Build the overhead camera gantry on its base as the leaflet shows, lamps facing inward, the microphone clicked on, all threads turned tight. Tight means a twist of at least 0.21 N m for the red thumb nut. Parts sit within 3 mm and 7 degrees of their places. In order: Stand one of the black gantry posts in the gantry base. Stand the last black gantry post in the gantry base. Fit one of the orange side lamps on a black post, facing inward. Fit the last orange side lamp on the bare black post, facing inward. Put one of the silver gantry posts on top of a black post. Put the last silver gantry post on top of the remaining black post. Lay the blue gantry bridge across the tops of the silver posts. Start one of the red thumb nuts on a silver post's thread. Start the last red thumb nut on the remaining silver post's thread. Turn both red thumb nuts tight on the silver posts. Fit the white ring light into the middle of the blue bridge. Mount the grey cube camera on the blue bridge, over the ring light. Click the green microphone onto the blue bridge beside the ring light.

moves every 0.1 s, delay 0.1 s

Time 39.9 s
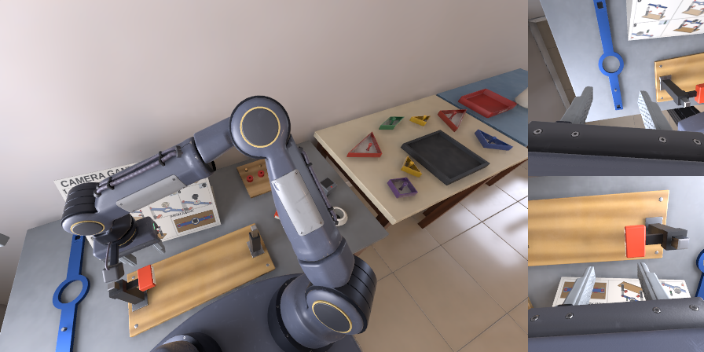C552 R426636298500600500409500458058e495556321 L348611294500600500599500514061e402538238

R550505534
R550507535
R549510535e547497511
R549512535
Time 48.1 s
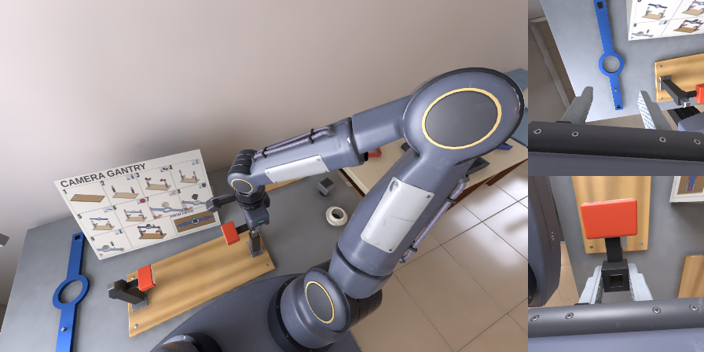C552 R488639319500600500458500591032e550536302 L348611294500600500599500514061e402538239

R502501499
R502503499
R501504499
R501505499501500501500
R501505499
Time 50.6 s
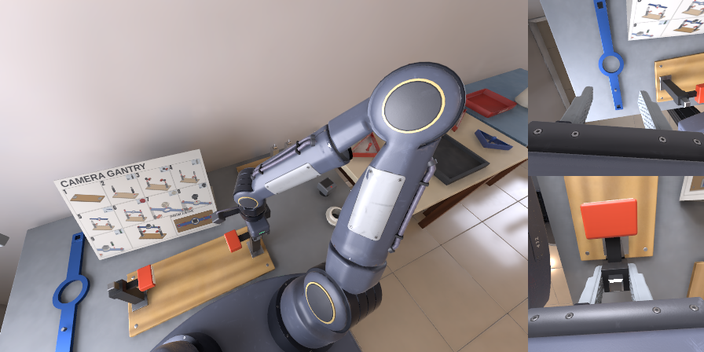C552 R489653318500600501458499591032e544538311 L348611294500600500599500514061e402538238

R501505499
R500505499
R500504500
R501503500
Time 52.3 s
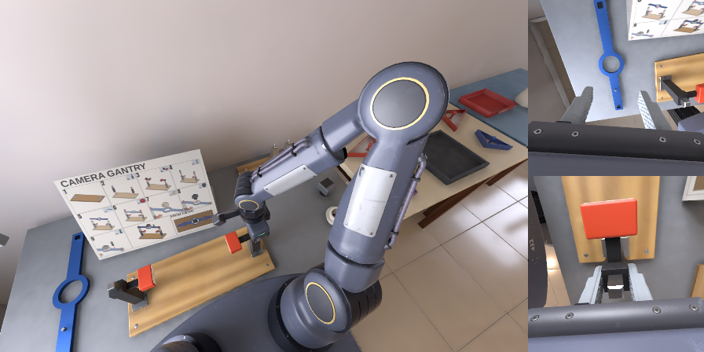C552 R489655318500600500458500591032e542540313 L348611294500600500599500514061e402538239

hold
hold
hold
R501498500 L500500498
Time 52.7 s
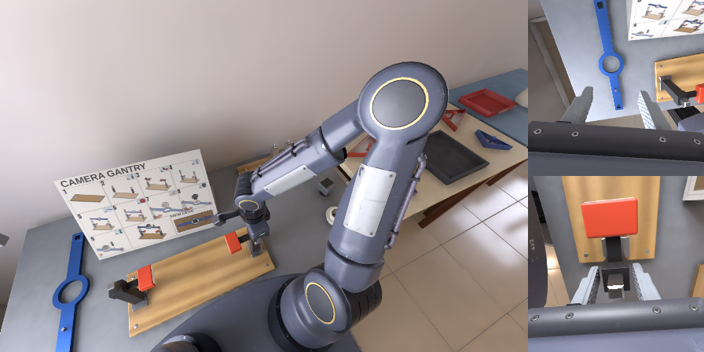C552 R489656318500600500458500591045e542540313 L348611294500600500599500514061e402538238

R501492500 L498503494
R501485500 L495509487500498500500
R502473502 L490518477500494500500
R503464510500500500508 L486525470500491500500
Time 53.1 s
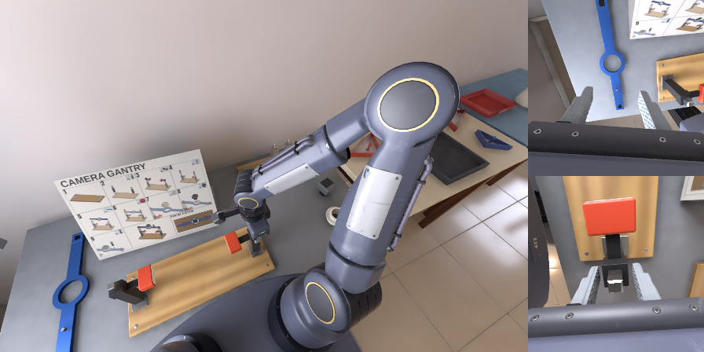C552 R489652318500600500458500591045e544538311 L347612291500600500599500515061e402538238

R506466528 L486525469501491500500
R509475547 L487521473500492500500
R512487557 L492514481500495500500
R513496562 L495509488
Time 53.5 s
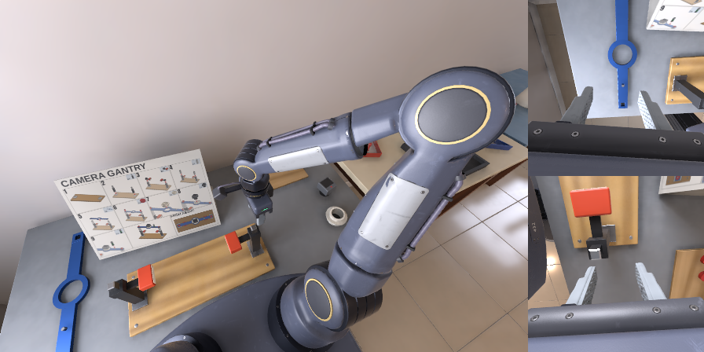C552 R491639330499600500458500591053e551537304 L340623279500600500596499527061e400538236

R513502561 L498503494
R513505561
R513507561501501500500
R512508561
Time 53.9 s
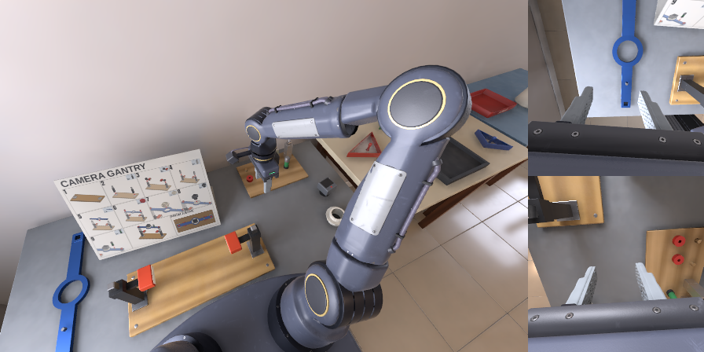C552 R496639357500600500458500591053e550542315 L339626276500600500596499529061e400539235

R512509561
R512510560
R512511560501501500500
R512512560
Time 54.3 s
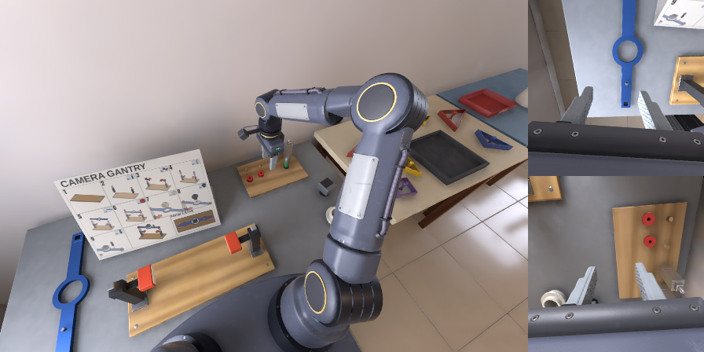C552 R501642384499600500459500591053e547552329 L339626276500600500596500529061e400539235

R511513560
R510514556
R509514547
R507514538
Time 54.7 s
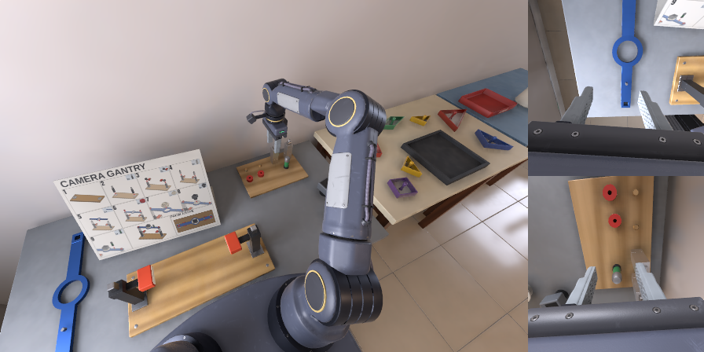C552 R506648409499600500459500591053e542568342 L339626276500600500596500529061e400539235

R504511523
R502508511
R501504504
hold
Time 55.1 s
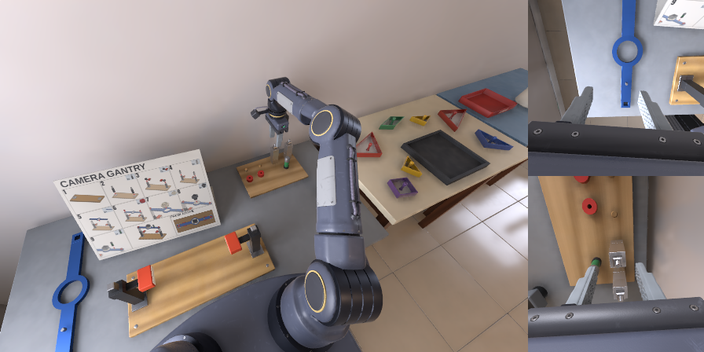C552 R509653421499600500459500591053e537579349 L339626276500600500596500529061e400539235

hold
hold
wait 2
R500499498
hold
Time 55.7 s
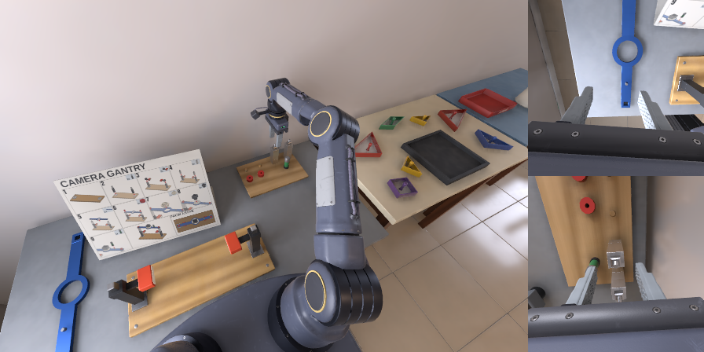C552 R509654421500600500459500591053e537580349 L339625276500600500596500529061e400539235

hold
R501500499500500500493
R501504499
R501511500500501499500
R501521500
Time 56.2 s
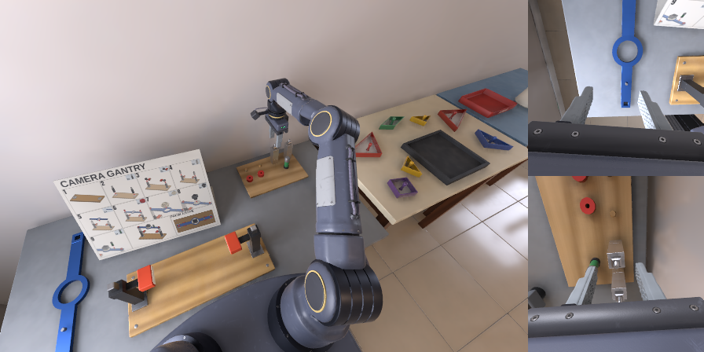C552 R508654421500600500459500591053e537580349 L339626276500600500596500529061e400539235

R500528499500500500500
R501531499
R501531499
R500523499
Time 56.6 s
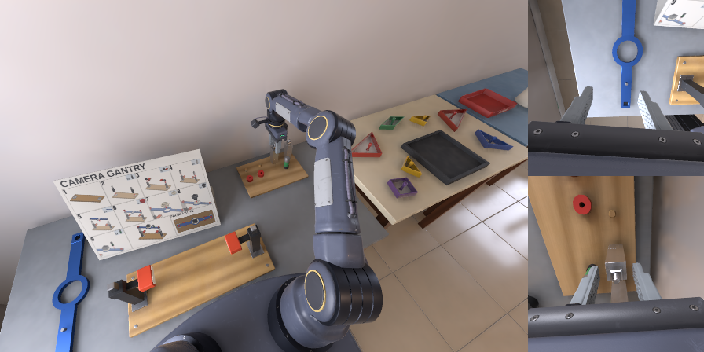C552 R509666421500600500460500592046e537585351 L339626276500600500596500529061e400539235

R500514499
R501506499
hold
hold
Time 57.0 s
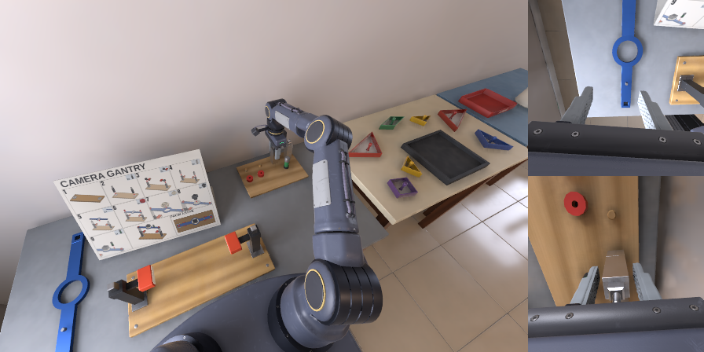C552 R509673421500600500460500592046e536588352 L339626276500600500596500529061e400539235

R500499499500500500460
R500499499500500500460
R500499499500500500460
hold
R501499499500500500465
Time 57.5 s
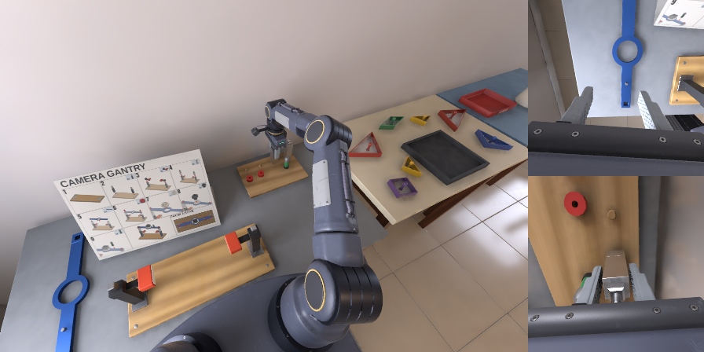C552 R509673421500600500460500592029e536588352 L339625276500600500596500529061e400539235

hold
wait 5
R500493500
R499485498
R494474492e504485495
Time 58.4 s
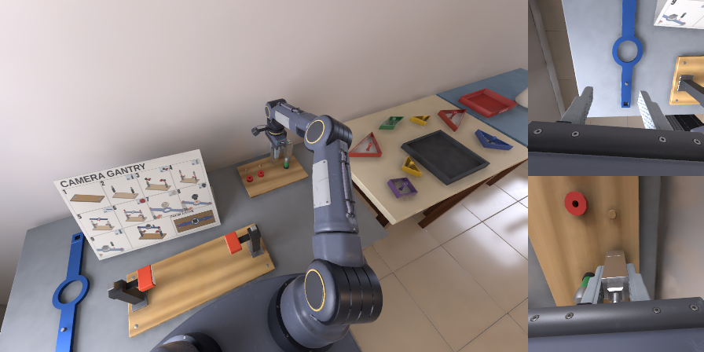C552 R509672421501600500460500592028e536588352 L339626276500600500596500529061e400539235

R489467483e505475491
R480465472
R472467463 L501500499
R469470458
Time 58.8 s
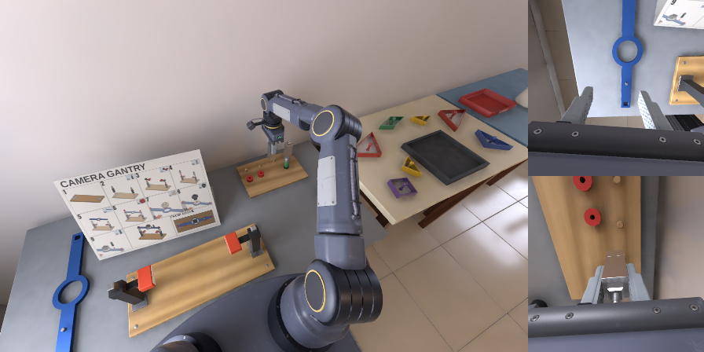C552 R503660414500600500460500592028e538577347 L339626276500600500596500529061e400539235

R468473456
R467475455
R467477455
R466479454
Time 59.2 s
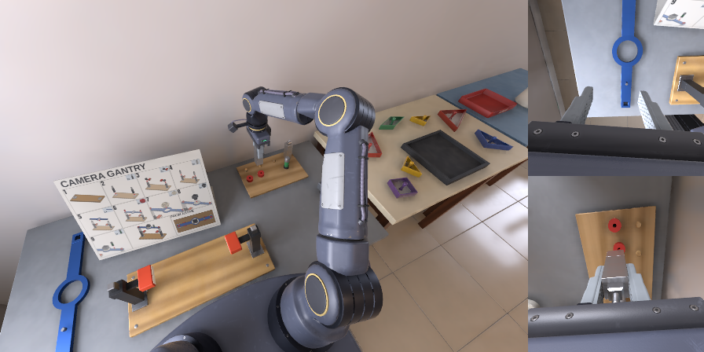C552 R489648396501600500460500592028e536562339 L339626276500600500596500529061e400539235

R466480453
R466481454
R467482455
R466483453500501500500
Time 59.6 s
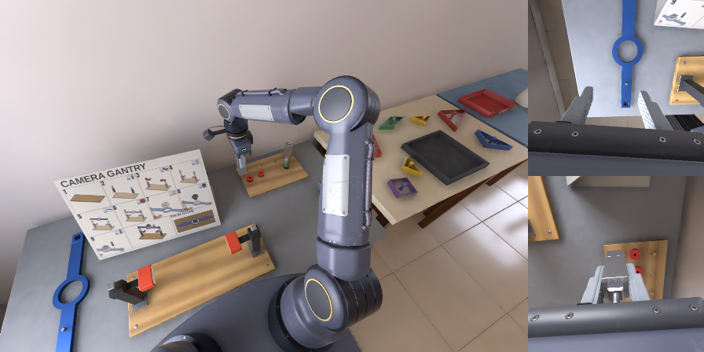C552 R474640376501600500460500592028e532553331 L339626276500600500596500529061e400539235

R466485453
R465485453
R466487454499500501500
R467488454
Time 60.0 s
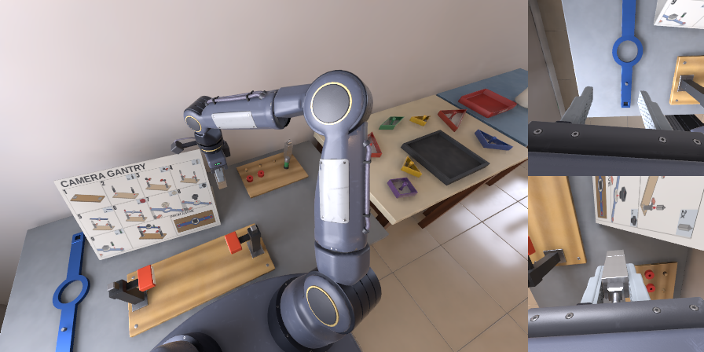C552 R459633356501600501461500592028e525548325 L339626276500600500596500529061e400539235

R466488452
R466489453e476500492
R465490452
R465492452
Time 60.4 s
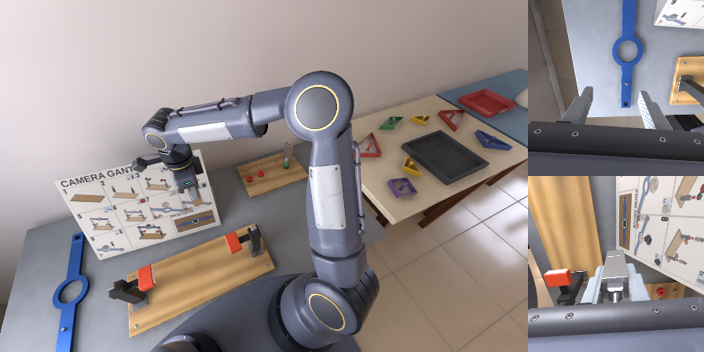C552 R443628336500600500461500592028e517546321 L339626276500600500596500529061e400539235

R465492452500501500500
R465494452
R465495452
R465496452
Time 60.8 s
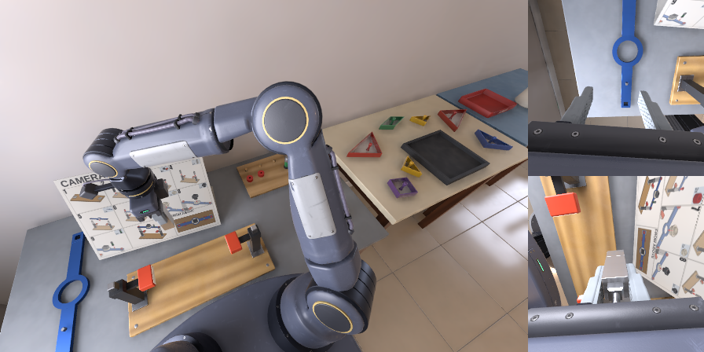C552 R428625315501600500462500592028e503546315 L339626276500600500596500529061e400539235

R466497453
R467500454
R468502455
R473504461
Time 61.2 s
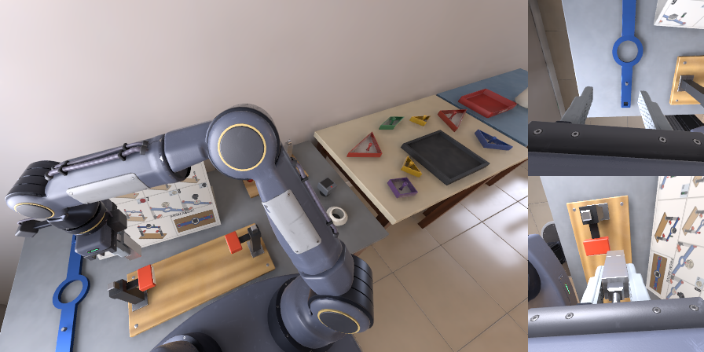C552 R412625295501600500462500592028e488550306 L339626276500600500596500529061e400539235

R479505470
R487506481
R494505490
R498503496
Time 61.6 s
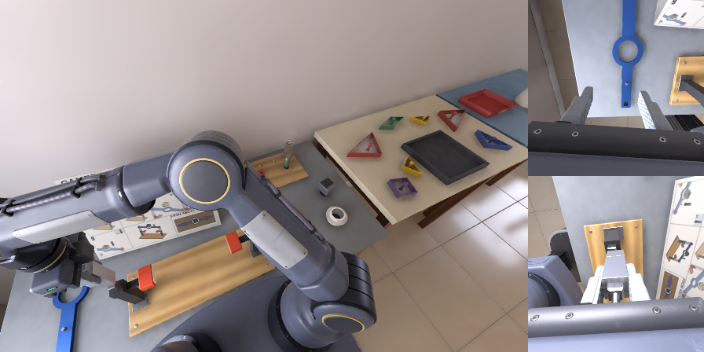C552 R402627282501600500462500592028e478555298 L339626276500600500596500529061e400539236

hold
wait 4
R502499500
hold
hold
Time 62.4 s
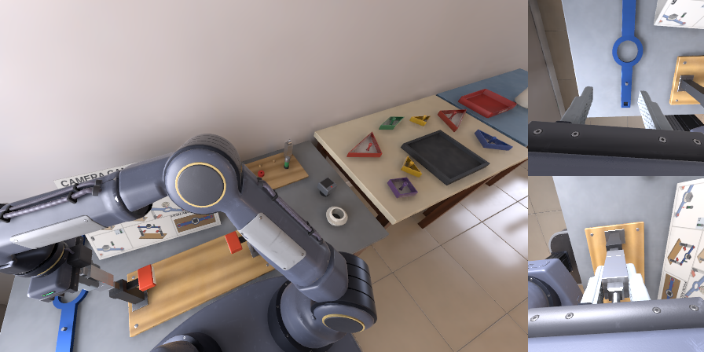C552 R401628281500600500462500592028e477555297 L339626276500600500596499529061e400539236

R502499499
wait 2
R502501499
R503503498
R503504498
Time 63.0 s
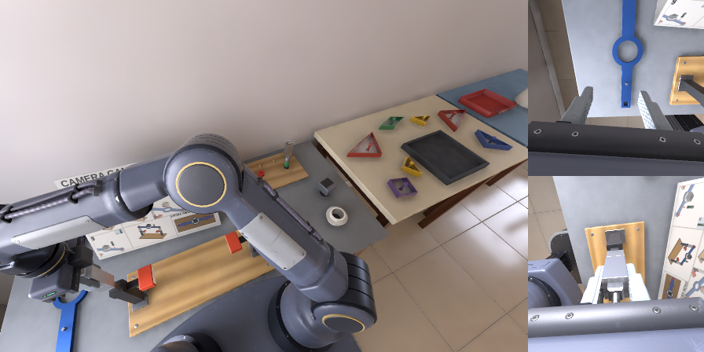C552 R402629281500600500462500592028e477555297 L339626276500600500596499529061e400539236

R503504498500500501500
R502504499
R501504500
R501505500
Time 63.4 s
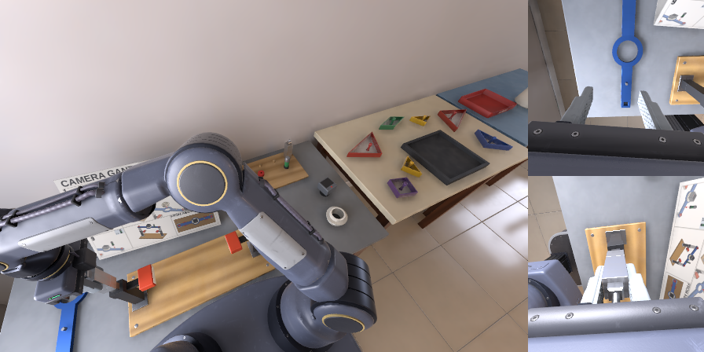C552 R402631280499600500462500592028e477555298 L339626276500600500596499529061e400539236

R502505499
R502504499
R501504500
R501505500
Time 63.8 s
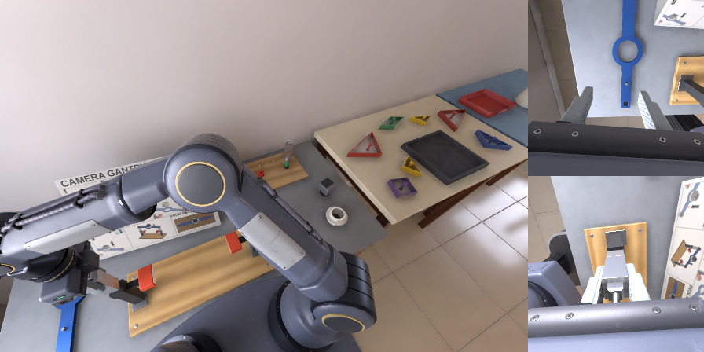C552 R402633280500600500462500592028e477556298 L339626276500600500596499529061e400539236

R501505499
R502504499
R502504499
R501504500
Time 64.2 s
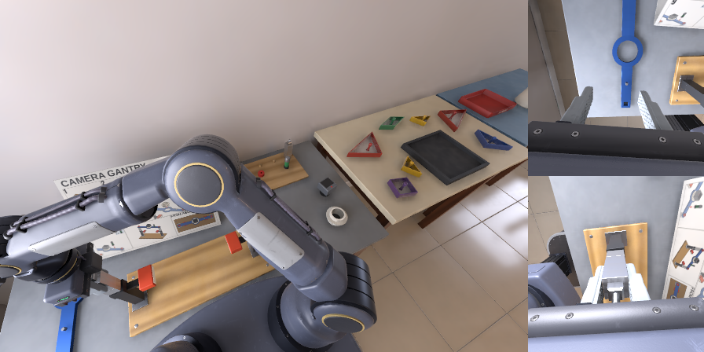C552 R402636280500600500462500592028e476556298 L339626276500600500596499529061e400539236

R501504500
hold
R502501499
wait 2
R501499500
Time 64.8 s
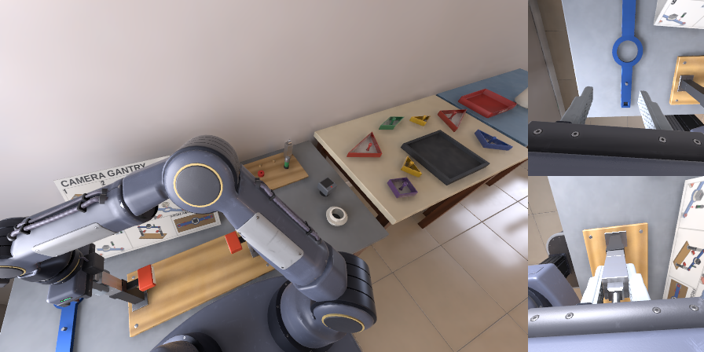C552 R402637280499600500462500592028e476557298 L339626276500600500596500529061e400539236

hold
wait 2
R502499499500500500513
hold
hold
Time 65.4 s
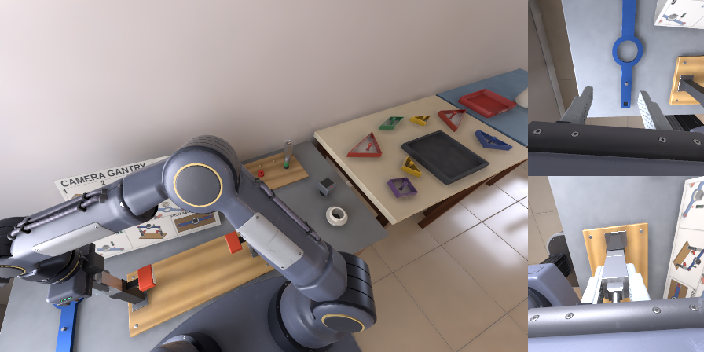C552 R402637280500600500462500592028e476557298 L339626276500600500596499529061e400539236

hold
hold
R501496500
R501491500
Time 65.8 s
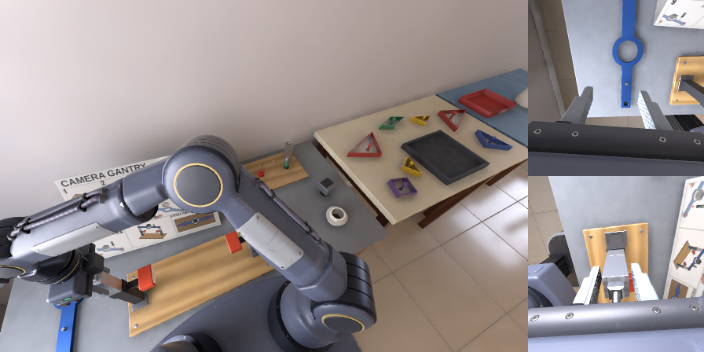C552 R402637280500600500462500592041e476557298 L339626276500600500596499529061e400539236

R501481499
R501472499
R501466499
R502465500501500500512
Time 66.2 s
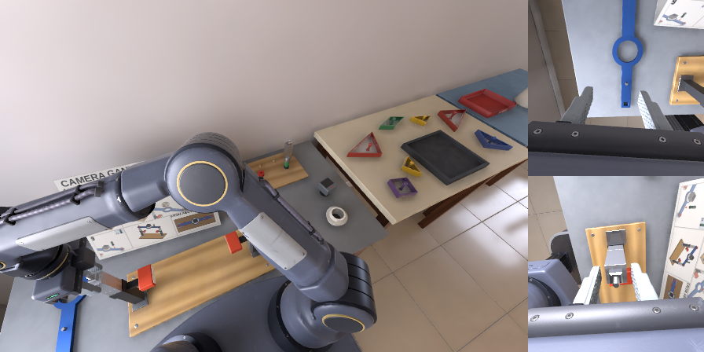C552 R402628280500600500462500592041e477555298 L339626276500600500596499529061e400539236

R513471508501504500500
R528480519500511500500
R540491529500518500500
R545502533500523500500
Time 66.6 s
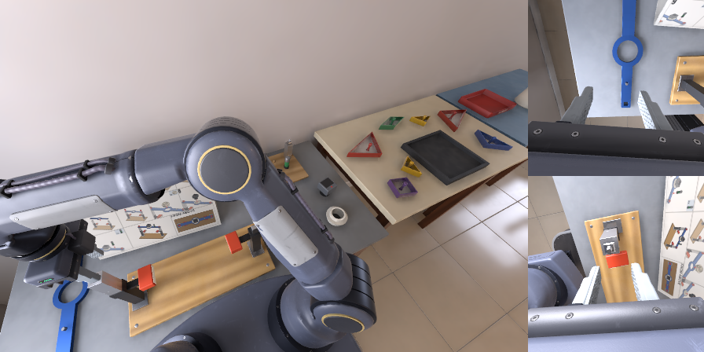C552 R410617286499600500472500596049e485549298 L339626276501600500596499529061e400539236

R545509532500525500500
R543511531500525500500
R538511527500521500500
R531511522500515500500
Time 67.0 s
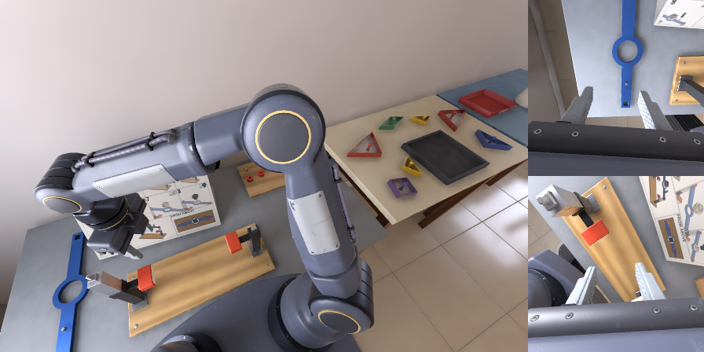C552 R428621300499600500508500600053e502541303 L339626276501600500596499529061e400539236

R521510515500508499500
R511507507
R506505503500501500500
hold
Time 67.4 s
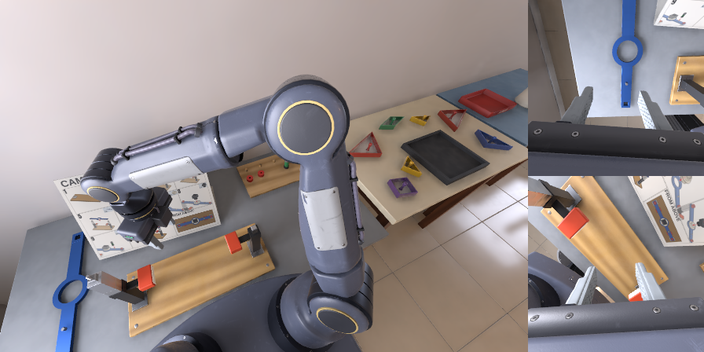C552 R435625305500600500519500598053e509539305 L339626276500600500596499529061e400539236

hold
hold
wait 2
B500494500
B500481500
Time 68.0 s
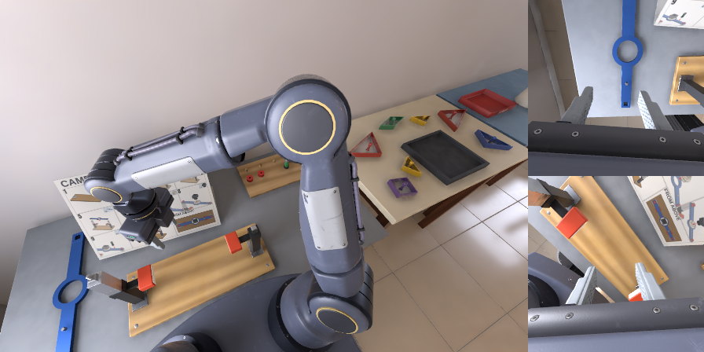C552 R436626305500600500519500598053e509539305 L339626276500600500596499529061e400539236

B499465500
B499454499
B499449499
B500451500
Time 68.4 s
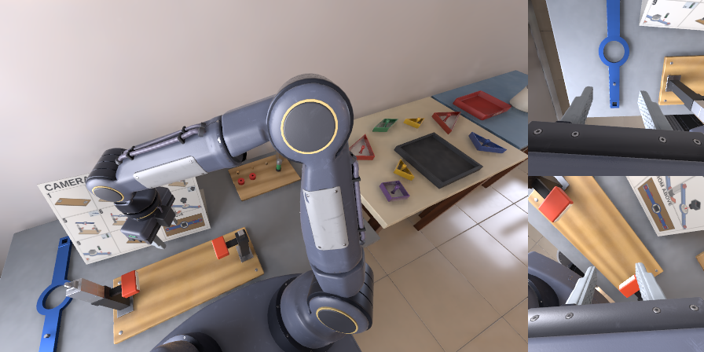C552 R436626306500600500519500598053e510539305 L340625277500600500596499529061e401538236

B500460500
B500474500
B499489499
hold
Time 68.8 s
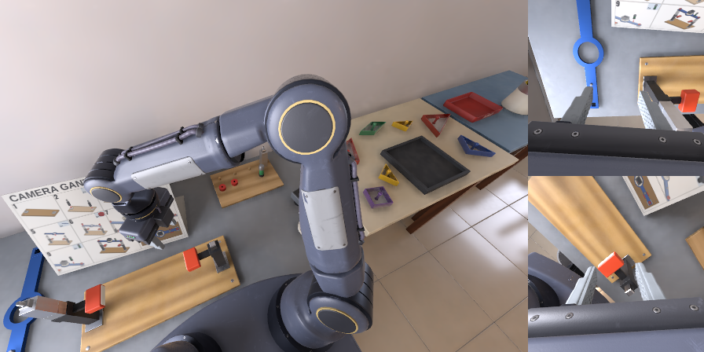C552 R435625305499600500519500598053e508539305 L338625276500600500596500529061e399539235

hold
hold
hold
hold
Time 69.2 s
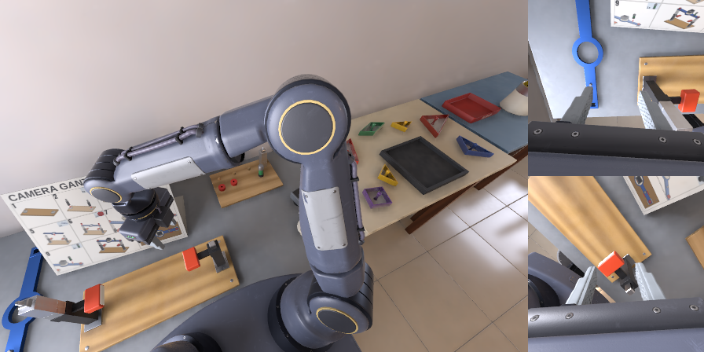C552 R436626305500600500519500598053e509539305 L339626276501600500596499529061e400539236

hold
hold
R504501505
R508503513
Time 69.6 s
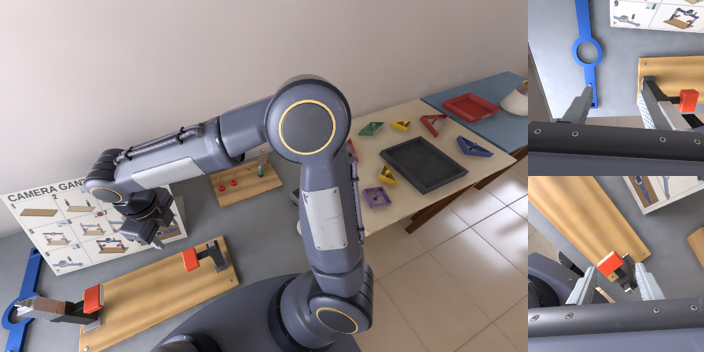C552 R436626305500600500519500598053e509539305 L339626276500600500596499529061e400539236

R515505525
R521508535
R526511544
R528513550
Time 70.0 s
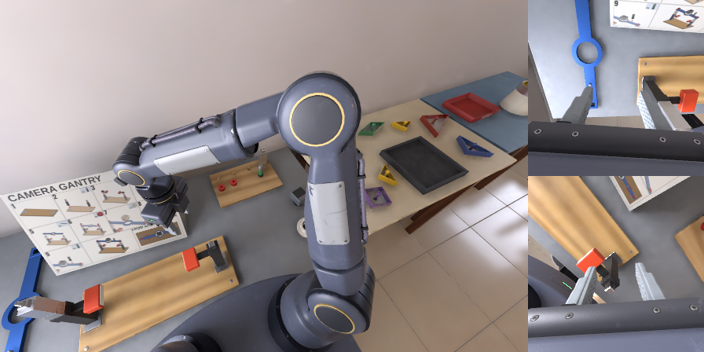C552 R442629318500600500519500598053e514539308 L339626276500600500596499529061e400539236

R528512551
R529513553
R529512551
R529512551
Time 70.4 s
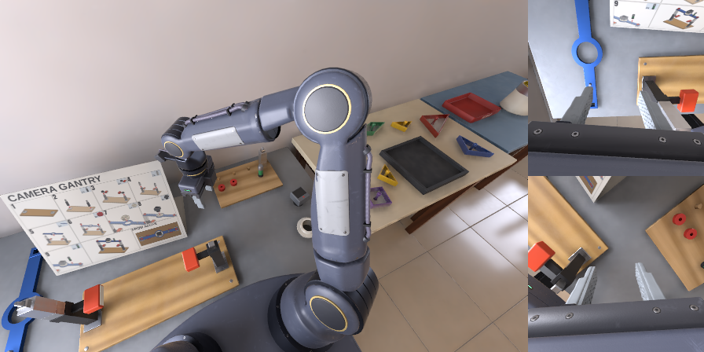C552 R454635340500600500519500598053e521541315 L339626276500600500596499529061e400539235

R529513552
R529513552
R528513551500504500500
R528513552501509500500
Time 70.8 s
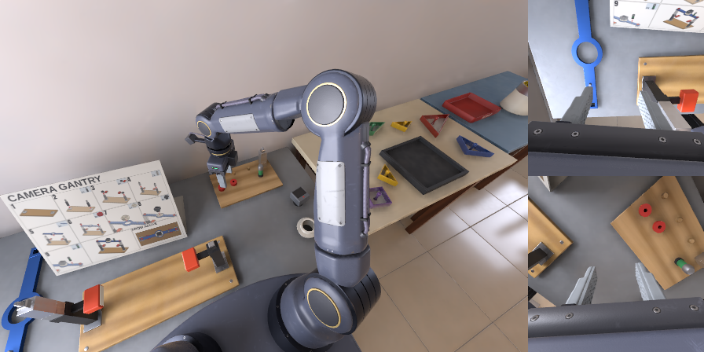C552 R467640363500600500520500598053e525546323 L339626276500600500596499529061e400539235

R529512552501520500500
R529512551500530500500
R529513551500535500500
R529513552500536500500
